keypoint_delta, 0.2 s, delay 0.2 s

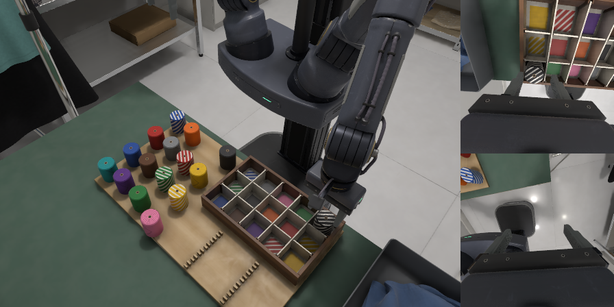R -213 519 1030, 0 100 0, -66 0 75, 110. L 202 685 415, 0 100 0, -72 0 69, 57. Base. Camera 780, -1 76 65, 100 1 0

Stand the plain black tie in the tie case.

R500500500500500500500500500 L442485555 B500500500
